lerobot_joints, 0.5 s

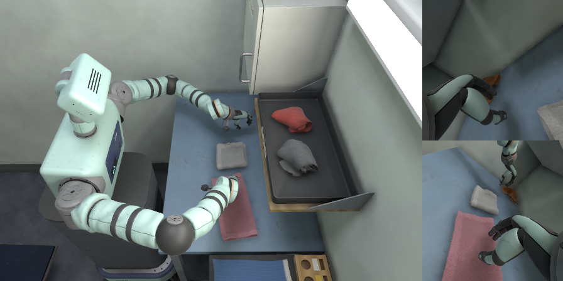R joints 104 47 -110 96 113 -25 4, 511 -35 80, -6 1 -100, 45 89 -2, 35, tips 13 16 104, 18 63 105, 3 64 105. L joints 46 56 -39 105 48 -96 100, 591 303 93, 21 10 -97, -90 -38 -23, 36, tips 13 -15 104, 18 -63 105, 3 -63 105. Torso joints 225. Base. Camera 464 -589 1072, -2 63 -77, 100 0 -2
{"right_j1.pos": 103.8, "right_j2.pos": 47.0, "right_j3.pos": -109.7, "right_j4.pos": 96.4, "right_j5.pos": 112.7, "right_j6.pos": -24.6, "right_j7.pos": 4.0, "right_grip.pos": 44, "right_thumb_x.pos": 12.6, "right_thumb_y.pos": 15.6, "right_thumb_z.pos": 104.2, "right_index_x.pos": 17.7, "right_index_y.pos": 63.5, "right_index_z.pos": 105.1, "right_middle_x.pos": 3.3, "right_middle_y.pos": 63.6, "right_middle_z.pos": 105.4, "left_j1.pos": 46.3, "left_j2.pos": 56.2, "left_j3.pos": -38.6, "left_j4.pos": 105.3, "left_j5.pos": 48.2, "left_j6.pos": -96.0, "left_j7.pos": 100.5, "left_grip.pos": 44, "left_thumb_x.pos": 12.7, "left_thumb_y.pos": -15.1, "left_thumb_z.pos": 104.5, "left_index_x.pos": 17.9, "left_index_y.pos": -63.4, "left_index_z.pos": 105.1, "left_middle_x.pos": 3.1, "left_middle_y.pos": -63.4, "left_middle_z.pos": 104.9, "t1.pos": 225.0, "forward.pos": 0.0, "left.pos": 0.0, "turn_left.pos": 0.0}

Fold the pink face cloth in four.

{"right_j1.pos": 92.9, "right_j2.pos": 41.1, "right_j3.pos": -93.3, "right_j4.pos": 85.5, "right_j5.pos": 127.0, "right_j6.pos": -42.0, "right_j7.pos": -23.0, "right_grip.pos": 44, "right_thumb_x.pos": 12.5, "right_thumb_y.pos": 15.6, "right_thumb_z.pos": 104.3, "right_index_x.pos": 17.7, "right_index_y.pos": 63.2, "right_index_z.pos": 105.2, "right_middle_x.pos": 3.6, "right_middle_y.pos": 62.8, "right_middle_z.pos": 104.8, "left_j1.pos": 49.6, "left_j2.pos": 52.6, "left_j3.pos": -37.5, "left_j4.pos": 93.5, "left_j5.pos": 45.5, "left_j6.pos": -98.1, "left_j7.pos": 103.9, "left_grip.pos": 44, "left_thumb_x.pos": 12.9, "left_thumb_y.pos": -15.0, "left_thumb_z.pos": 104.5, "left_index_x.pos": 17.9, "left_index_y.pos": -63.4, "left_index_z.pos": 105.1, "left_middle_x.pos": 3.2, "left_middle_y.pos": -63.4, "left_middle_z.pos": 104.9, "t1.pos": 225.1, "forward.pos": -0.1, "left.pos": 0.0, "turn_left.pos": 0.0}
